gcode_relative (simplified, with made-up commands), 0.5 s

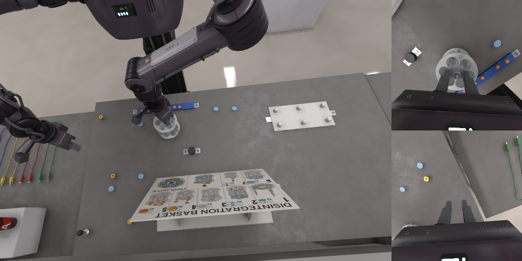R 421 -339 156, 0 0 -100, -44 -90 0, 23. L 344 -13 95, 0 0 -100, -78 -62 0, 30. Base. Camera 716 123 790, -40 -2 -92, 14 99 -9

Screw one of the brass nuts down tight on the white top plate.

T1 G91 G1 X48.8 Y17.4 Z-8.3 A-0.1 B-0.4 C17.7 S32.6
T2 G91 G1 X3.1 Y15.5 Z56.1
